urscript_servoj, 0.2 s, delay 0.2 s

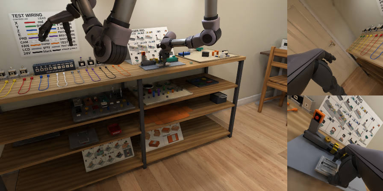R joints -6 15 89 -12 -55 46, 436 -431 881, 0 -2 -100, 80 -60 2, 26, tips 14 19 124, 23 73 125, 5 45 63, -12 43 56, -28 41 51. L joints 10 16 130 155 106 -143, 472 334 1141, 12 23 -97, -62 -74 -25, 96, tips 15 12 123, 26 -105 124, 5 -106 125, -16 -106 122, -40 -102 103. Torso joints 701. Base. Camera -396 752 1236, 61 -69 -39, -76 -65 -5
servoj([-0.1022, 0.2610, 1.5605, -0.2173, -0.9643, 0.8101]) # right
rq_move(187) # right
set_thumb([0.014, 0.019, 0.124]) # right
set_index([0.023, 0.073, 0.125]) # right
set_middle([0.005, 0.045, 0.063]) # right
set_ring([-0.012, 0.043, 0.056]) # right
set_little([-0.028, 0.041, 0.051]) # right
servoj([0.1783, 0.2868, 2.2719, 2.7054, 1.8510, -2.5041]) # left
rq_move(0) # left
set_thumb([0.015, 0.012, 0.123]) # left
set_index([0.026, -0.105, 0.124]) # left
set_middle([0.005, -0.106, 0.125]) # left
set_ring([-0.016, -0.106, 0.122]) # left
set_little([-0.040, -0.102, 0.103]) # left
set_torso([0.701])
set_base([0.000, 0.000, 0.0000])

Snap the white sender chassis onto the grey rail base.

servoj([-0.0996, 0.2590, 1.5451, -0.2207, -0.9518, 0.8133]) # right
rq_move(227) # right
set_thumb([0.017, 0.036, 0.121]) # right
set_index([0.022, 0.056, 0.121]) # right
